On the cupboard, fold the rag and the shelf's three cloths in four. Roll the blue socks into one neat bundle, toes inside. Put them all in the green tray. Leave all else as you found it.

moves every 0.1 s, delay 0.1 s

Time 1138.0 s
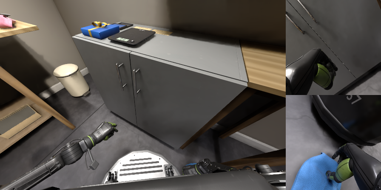C548 R588743258512599503404513474026t515518624i515576625m506544575r490540566l478539559e603622245 L462647304531587539446550433000t521456580i518453624m506457574r490460566l478462560e380599220

hold
R500501500
hold
R500501500t500501500
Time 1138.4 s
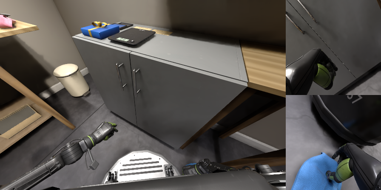C548 R588744258512599503404513474026t515518624i515576625m506544575r490540566l478539559e602622245 L462647304531587539446550433000t521456580i518453624m506457574r490460566l478462560e380599220

R500501500
R500501500
R500502500 L500500501
R500500500
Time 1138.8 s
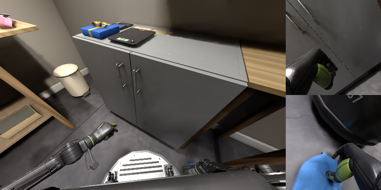C548 R588744258512599503404513474026t515518624i515576625m506544575r490540566l478539559e601623245 L462647304531587539446550433000t521456580i518453624m506457574r490460566l478462560e380599220

hold
Rt500500501 L500499500
hold
hold
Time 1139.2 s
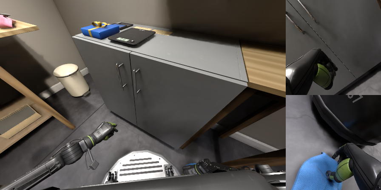C548 R588744258512599503404513474026t515518624i515576625m506544575r490540566l478539559e602623245 L462647304531587539446550433000t521456580i518453624m506457574r490460566l478462560e380599220

hold
Rt500503499i500499500
R501500500t500508498i500494499m500500498r500501499l501500499
R502500501t500503499i500499500m500500499r500500501l501500500
R502500501t500506499i500496499m500500499r500500499
Rt500499500i500500501m500500501r500500501
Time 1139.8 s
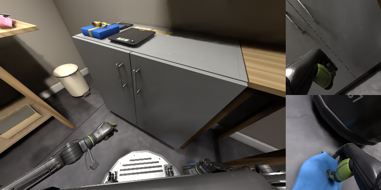C548 R589744258513599503404513474021t515522624i515573625m506543573r490540566l479539559e602623246 L462647304531587539446550433000t521456580i518453624m506457574r490460566l478462560e380599220

R501499501t500504500i500496500m500500499r500500499
R502499501t501508499i501491499m500500497r500500497l500500497
Rt501511498i501489497
R502500500t501510498i501491498m500500497r500500497
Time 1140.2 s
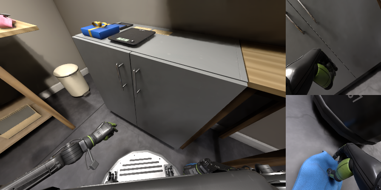C548 R590744258512599503404513474013t516527623i516566624m506543571r490540564l479540557e602622246 L462647304531587539446550433000t521456580i518453624m506457574r490460566l478462560e380599220

R502500500i500494499m500500497r500500497l501500498
R501500501t500505499m500500497l501501498
R501500501t500505499i500496499m500500497r500500497l500501498
R502500501t500505499m500500497l500500498
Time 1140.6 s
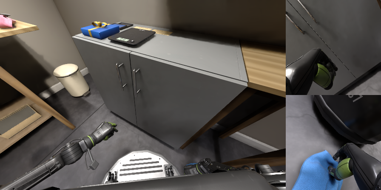C548 R591744259512599503404513474003t516533622i516560623m506543567r490540560l479540554e601623246 L462647304531587539446550433000t521456580i518453624m506457574r490460566l478462560e380599220

Rt500505499i500496499m500500497r500501497l500500498
R501500500m500501498l500501498
Rt500505500m500501498
Rt500505499i501496499m500501499r499501499l500501499
